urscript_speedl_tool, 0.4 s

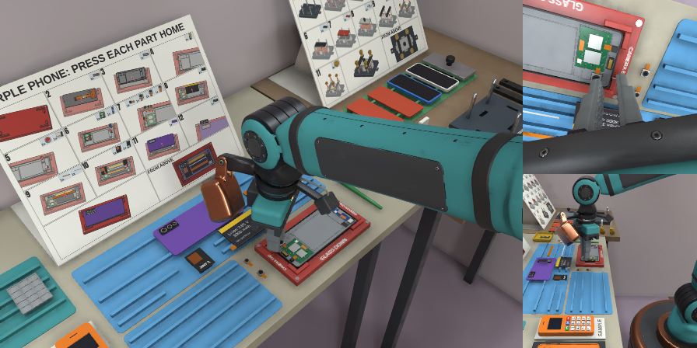R 26 666 562, 0 100 0, -34 0 -94, 16. Camera 702, 0 68 73, 100 0 0

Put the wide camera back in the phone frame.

speedl(in_tool([-0.008, 0.026, 0.001, 0.00, 0.00, -0.63]), a=5)
rq_move(218)
